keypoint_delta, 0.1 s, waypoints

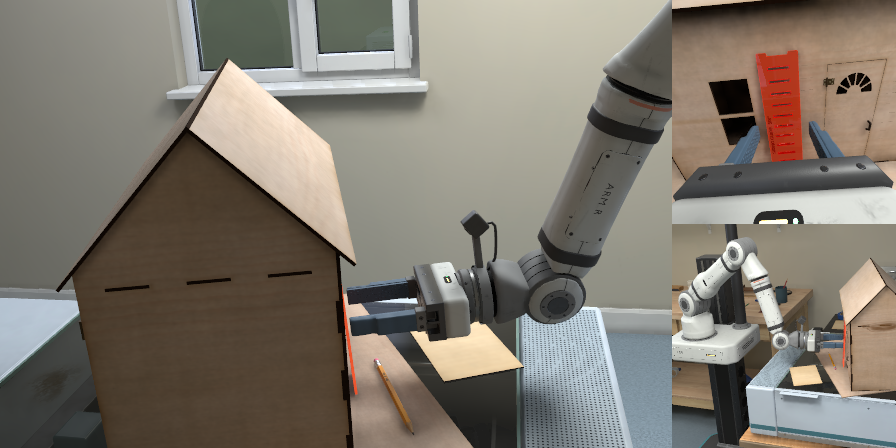R -1 395 792, -100 5 -3, -3 0 100, 70. Camera 1437, -2 34 94, 100 7 0

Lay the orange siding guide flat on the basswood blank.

R493500500
